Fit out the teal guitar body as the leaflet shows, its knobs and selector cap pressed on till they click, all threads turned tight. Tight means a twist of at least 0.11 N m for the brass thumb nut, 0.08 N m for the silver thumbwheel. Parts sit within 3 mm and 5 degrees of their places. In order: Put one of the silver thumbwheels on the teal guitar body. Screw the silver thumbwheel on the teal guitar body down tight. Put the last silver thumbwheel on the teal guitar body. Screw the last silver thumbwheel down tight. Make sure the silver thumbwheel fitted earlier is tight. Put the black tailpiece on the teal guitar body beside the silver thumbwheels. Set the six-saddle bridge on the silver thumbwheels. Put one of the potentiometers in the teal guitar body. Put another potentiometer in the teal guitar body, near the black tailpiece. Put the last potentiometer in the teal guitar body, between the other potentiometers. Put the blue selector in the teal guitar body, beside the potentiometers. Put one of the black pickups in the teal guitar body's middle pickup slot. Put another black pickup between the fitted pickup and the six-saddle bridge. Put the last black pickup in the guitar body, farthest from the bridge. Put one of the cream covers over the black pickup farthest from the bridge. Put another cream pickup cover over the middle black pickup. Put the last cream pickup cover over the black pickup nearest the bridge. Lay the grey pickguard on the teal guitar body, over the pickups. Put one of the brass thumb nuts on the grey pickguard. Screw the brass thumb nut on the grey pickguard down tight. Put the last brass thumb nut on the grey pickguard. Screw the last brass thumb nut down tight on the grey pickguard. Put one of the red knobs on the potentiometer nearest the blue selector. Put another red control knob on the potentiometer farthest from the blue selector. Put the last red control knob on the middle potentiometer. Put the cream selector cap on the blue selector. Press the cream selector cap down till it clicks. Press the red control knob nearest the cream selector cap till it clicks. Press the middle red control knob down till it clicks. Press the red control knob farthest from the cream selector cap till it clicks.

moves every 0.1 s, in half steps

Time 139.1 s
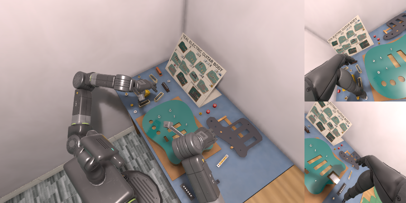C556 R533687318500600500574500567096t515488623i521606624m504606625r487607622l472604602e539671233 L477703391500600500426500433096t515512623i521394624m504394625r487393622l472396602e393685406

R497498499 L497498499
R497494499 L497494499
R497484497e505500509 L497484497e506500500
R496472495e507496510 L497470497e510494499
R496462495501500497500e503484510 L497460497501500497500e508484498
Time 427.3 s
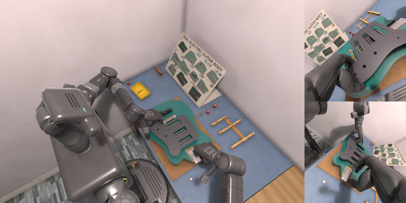C556 R539718311500600500447500585027t515525624i523567626m506568625r490541566l478539559e535676218 L483742367493600497413493451062t518492625i522413626m504417626r484364606l471437609e419696422

L497498499501500504500
L498500501501500504500
L498506501
L498510501
L497512499
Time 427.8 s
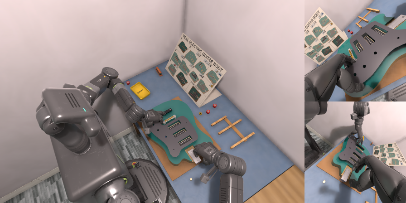C556 R539718311500600500447500585027t515525624i523567626m506568625r490541566l478539559e535676218 L482744367490599497413490451062t518492625i522413626m504417626r484364606l471437609e421697422

L498512501
L498510501
L498506501
L499506498
L500506500
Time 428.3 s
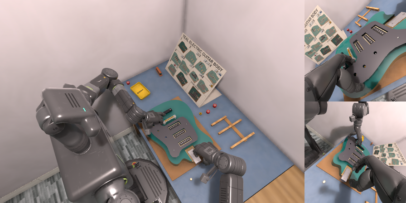C556 R539718311500600500447500585027t515525624i523567626m506568625r490541566l478539559e535676218 L482747367490599497413490451062t518492625i522413626m504417626r484364606l471437609e420698421

L498506501
L498506501
L498506501
L498506501
L498500501
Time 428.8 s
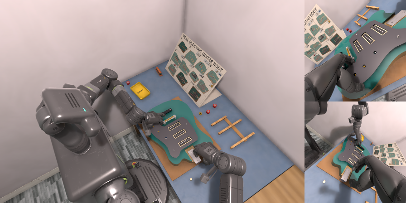C556 R539718311500600500447500585027t515525624i523567626m506568625r490541566l478539559e535676218 L483749367490600497413490451061t518492625i522413626m504418626r484364606l471437609e419698421

Li500507500l500501500
hold
Ll501502499
L500498500
hold
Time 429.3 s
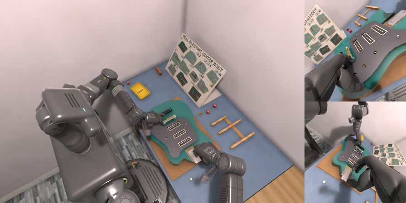C556 R539718310500600500447500585027t515525624i523567626m506568625r490541566l478539559e535676218 L482749367490600497413490451061t518491625i522413626m504418626r484364606l472439608e419698421

L500498500l500501500
L500496500
L500494500
L500490500
L498486501
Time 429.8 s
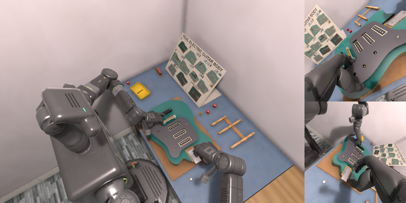C556 R539718311500600500447500585027t515525624i523567626m506568625r490541566l478539559e535676218 L482748367490599497413490451061t518491625i522412626m504418626r484364606l472440608e419698421

L498482501
L498482501
L499484498
L499484498
L498484501
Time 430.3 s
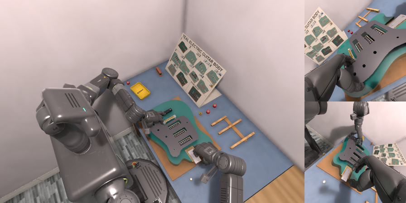C556 R539718311500600500447500585027t515525624i523567626m506568625r490541566l478539559e535676218 L482744367490599497413490451060t518491625i522412626m504418626r484364606l472440608e420697421

L498488501
Le505492503
hold
hold
L498498501498498501500
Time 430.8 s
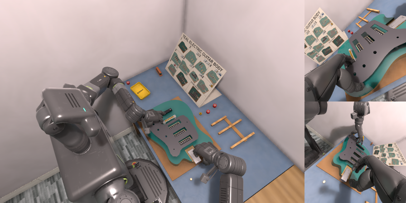C556 R539718311500600500447500585027t515525624i523567626m506568625r490541566l478539559e535676218 L482743367490599497413490451060t518490625i522412626m504418626r484364606l472440608e421696422

L498496501497498503500
hold
L498498501499500503500
L498504501
L498510501498500501500
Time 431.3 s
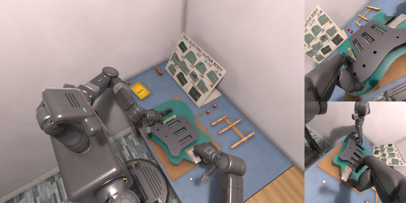C556 R539718311500600500447500585027t515525624i523567626m506568625r490541566l478539559e535676218 L482743367487599496414487451060t518490625i522412626m504418626r484364606l472440608e421696422

L497514499
L498512501
L498508501
L498506501
L497506499
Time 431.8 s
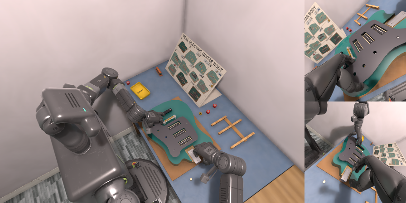C556 R539718311500600500447500585027t515525624i523567626m506568625r490541566l478539559e535676218 L482746367487599495414486451060t518490625i522412626m504418626r484364606l472440608e420697421

L497508499
L500506500
L500506500
L498506501
L498506501
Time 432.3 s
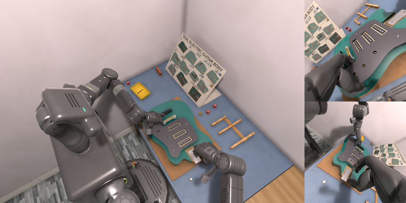C556 R539718311500600500447500585027t515525624i523567626m506568625r490541566l478539559e535676218 L482748366487599495414487451060t518490625i522412626m504418626r484364606l472440608e420698421

L498502501
L498500501
hold
hold
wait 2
L498500501503500501500i500507500
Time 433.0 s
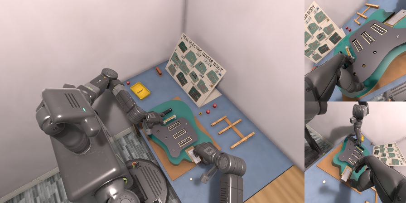C556 R539718310500600500447500585027t515525624i523567626m506568625r490541566l478539559e535676218 L482748366488599495414487451060t518490625i522412625m504418626r484364606l472440608e420698421

hold
L500500500503500501500
L500500500503498501500
hold
L498500501501500502500
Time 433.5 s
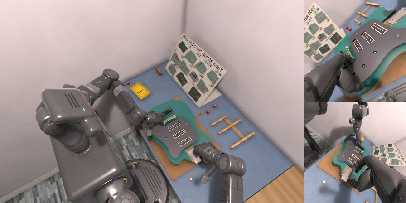C556 R539718310500600500447500585027t515525624i523567626m506568625r490541566l478539559e535676218 L482748366487599498414487450060t517490625i522412625m504418626r484364606l472440608e421699420

hold
hold
Lt499508500i500496500m500492500
Lt498514500i500494500m500489501
Lt497516499m500488501
Lt498515499i500493500m500492500
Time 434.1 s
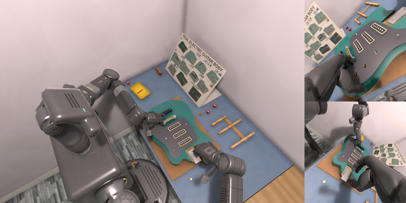C556 R539718310500600500447500585027t515525624i523567626m506568625r490541566l478539559e535676218 L482748366486599498414487450074t516498625i522409625m504411626r484364606l472440608e422699420

Lt500503499m500492499
Lt501497501i500499500
Lt501494501i500502500m500496499
Li501502500m500502500
Lt500498500i501503500m500508500
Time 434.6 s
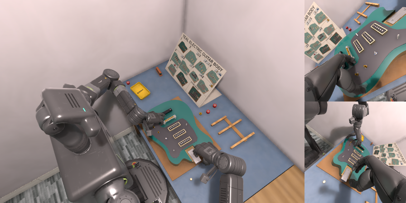C556 R539718310500600500447500585027t515525624i523567626m506568625r490541566l478539559e535676218 L482748367486599498414487450083t516502625i522405625m504403625r484364606l472440608e422699420

Li501504500m500507501
Li501506500m500503500
Li500507500
R498496501i500501500 Li499508500m500499500
R497488509500502500500 L497494499i498507500
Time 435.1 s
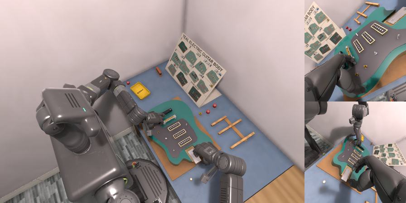C556 R539718311500600500447500585027t515525624i523568626m506568625r490541566l478539559e535676218 L482748367486599498414487450076t516501625i523411625m504409625r484364606l472440608e422699420

R496478520500504500500 L498488501i498504501
R492480542501510497500 L501480502i498499501
R491488566503516495500e520498544 L501472504i499495500
R491498591503520495500 L506456511t500501500i500494500m500499500
R495506611503524495500 L514442523501502497500
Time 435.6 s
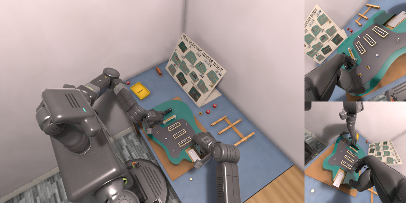C556 R538715325502600501457500590028t515525624i524568626m506568625r490541566l478539559e540676228 L483742367486599498414487450076t516501625i521411626m504409626r484364606l472440608e423696421

R496514621503526495500 L527440544501502496500e495454525
R500518626502526493500 L540446565500504494500i500499500e480446529
R506524626502526493500 L553458586501504491500e467450527
R510530625504526492500 L559472594501504489500e465460522
R516536623504524492500 L561482594500506487500e468468517
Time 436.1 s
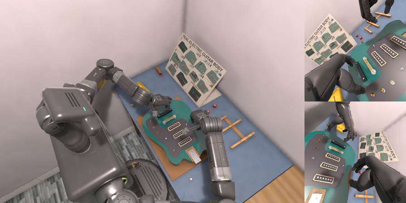C556 R539720354507600501477501597028t515525624i523568626m506568625r490541566l478539559e543680257 L493731383491600499412492453079t516502625i521409626m504408626r484364606l472440608e418684428

R522542617502522493500 L557492587501506489500
R531550610502522493500 L546500573501504491500
R539560603503520495500 L535506556501502491500
R542570587503514495500 L521510533
R543576570501510496500 L512514517501502497500
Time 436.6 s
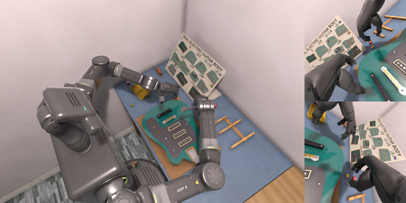C556 R548736387511599500496500600028t515525624i524568626m506568625r490541566l478539559e535685286 L507731404499600500410499456079t516502625i521408626m504408626r484364606l472440608e414681429

R537576545501508496500 L506510505
R527568525
R517552507
R508536499
R503516497
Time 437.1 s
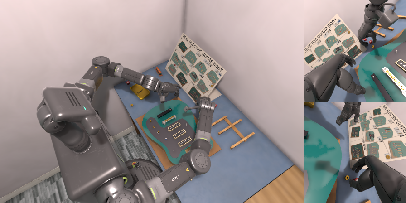C556 R555752395513599499500501600028t515525624i524568626m506568625r490541566l478539559e527690298 L507732405500600500410500457079t516502625i521408626m504408626r484364606l472440608e414682429

hold
hold
R499500496
hold
L501496496
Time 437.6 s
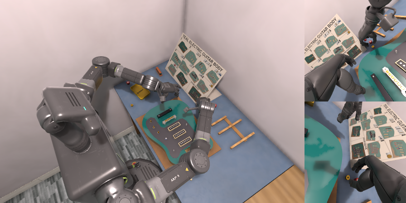C556 R555753395513599500500500600028t515525624i524568626m506568625r490541566l478539559e526690298 L507732405500600500410500457079t516502625i521408626m504408626r484364606l472440608e414682429

R501498496
hold
hold
hold
R499510496
R501522496
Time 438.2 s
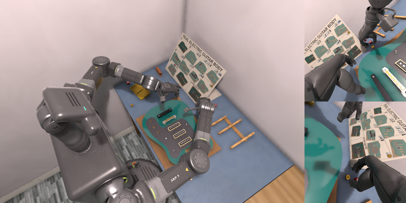C556 R555754394513599500500500600028t515525624i524568626m506568625r490541566l478539559e526691298 L508732405500600500410500457079t516502625i521408626m504408626r484364606l472440608e414682429

R501528497 L499498496
R501526497e488500514
R501526496e492496513
R503522497e490498514
R501516497e492500513
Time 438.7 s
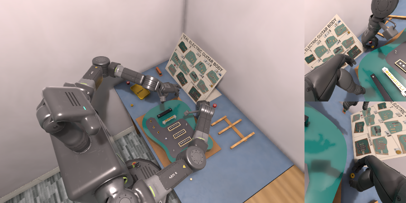C556 R555761394513599500500500600028t515525624i524568626m506568625r490541566l478539559e523691301 L508732405500600500410500457079t516502625i521408626m504408626r484364606l472440608e414682429

R501508497e494498508
hold
hold
hold
Rt500503500i500497500m500497500
Rt500505500i500495500m500495500
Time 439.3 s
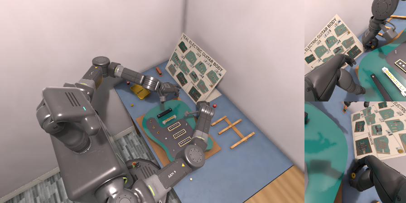C556 R556762394513599500500500600025t515527624i524567626m506567625r490541566l478539559e523691302 L508732405500600500410500457079t516502625i521408626m504408626r484364606l472440608e414682429

R499500496500500500500i500495500m500495500
Rt500504500i500494500m500495500
Rt500504500i500494500m500495500
Rt500504500i500494500m500494500
Rt500504500i500493500m500494500
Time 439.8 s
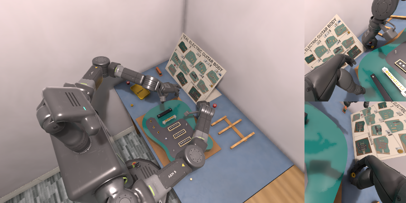C556 R556762395513599500500500600012t515532625i524561626m506559626r490541566l478539559e523691302 L508732405500600500410500457079t516502625i521408626m504408626r484364606l472440608e414682429

Rt499500500i500493500m500494500
Rt500503499i500497499m500498499
Rt500509498i499496498m500497498r500500499l501501499
Rt501515495i499496497m499496497r500500497l501500497
Rt501515495i498494497m499495497
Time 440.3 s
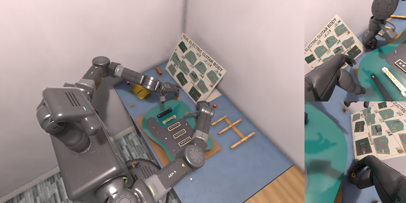C556 R556762394513599500500500600009t515534624i524558626m506557626r490541564l479539558e523691302 L508732405500600500410500457079t516502625i521408626m504408626r484364606l472440608e414682429

R499498496t501514496i498493498m499493497r500500497l501500497
R498482494i498492498r500500497l501500497
R498464492500498500500
R491444484500488500500t500509498i499494498m500495498r500500497l500500498
R480436471500478500500r500500497l500500498
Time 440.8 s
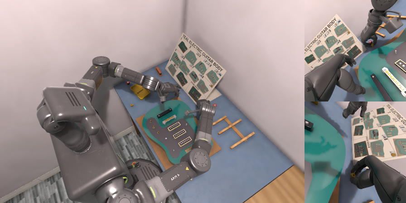C556 R554754392513599501494500600009t515534625i524558626m506557625r491540560l479539554e527689297 L508732405500600500410500457079t516502625i521408626m504408626r484364606l472440608e414682429

R465436450501462502500t501510497i499494498
R450444430501446502500t501512496i499494498m500494498r499501498l500501498
R442458418501436502500t501514495m500494497r499501498e535492420
R439468412501430502500i499493498m500493497
R436474411501426502500r500501499l500501499
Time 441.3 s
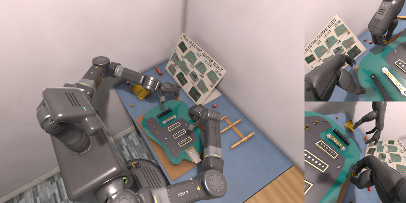C556 R541743373511599508444500583008t515534624i524558626m506557626r490541557l479540552e538687277 L508732405500600500410500457079t516502625i521408626m504408626r484364606l472440608e414682429

R435482409501426502500i498492497
R435486409501426502500r500501499
R435488409499426503500
R435492409499426503500e505498469
R435496409499426503500e505496471
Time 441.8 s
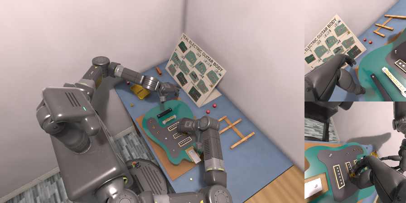C556 R524740350503599513405499530008t515534624i524558626m506557626r490542556l478541551e540688265 L508732405500600500410500457079t516502625i521408626m504408626r484364606l472440608e414682429

R439498414499430503500e503498478
R443502420499434503500
R451504432499444503500 L499496498
R462506445499454503500
R473510462500468500500
